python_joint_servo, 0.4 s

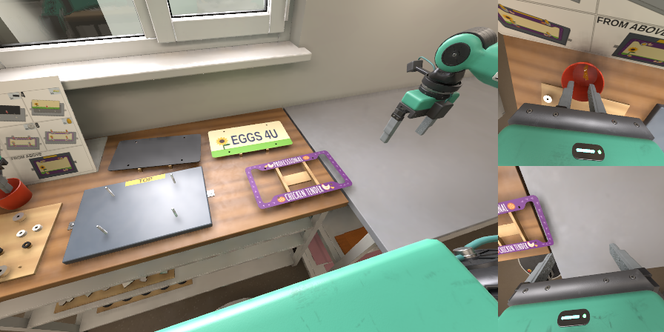R joints 18 100 -12 110 101 -92 18, 429 -550 175, 0 0 -100, 0 -100 0, 110. L joints 90 63 -93 78 82 -88 15, 635 559 67, 1 15 -99, 1 -99 -15, 29. Torso joints 518. Base. Head -16 48. Camera 130 -22 527, 64 -18 -75, -28 -96 0
right.servo_j([0.315, 1.748, -0.217, 1.925, 1.766, -1.607, 0.310])
right.gripper.move(0.110)
left.servo_j([1.570, 1.108, -1.631, 1.356, 1.434, -1.535, 0.261])
left.gripper.move(0.029)
torso.move(0.518)
base.move(0.000, 0.000, 0.000)
head.move(-0.281, 0.839)

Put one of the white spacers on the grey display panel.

right.servo_j([0.314, 1.748, -0.211, 1.924, 1.767, -1.612, 0.310])
left.servo_j([1.681, 1.219, -1.600, 1.537, 1.521, -1.661, 0.310])
torso.move(0.516)
head.move(-0.282, 0.838)
